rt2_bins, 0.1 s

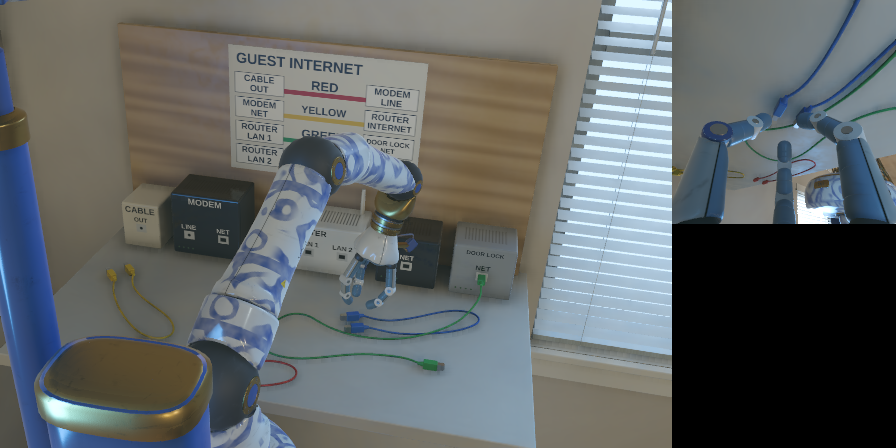R 575 -122 58, -16 24 -96, -95 -28 9, 34, tips 0 -25 147, 22 13 146, -21 13 146. Base. Camera -609 -237 848, 87 12 -47, 16 -99 4

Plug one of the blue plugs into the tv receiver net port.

0 128 128 128 128 128 128 195 128 128 128 128 128 128 128 128 128 128 128 128
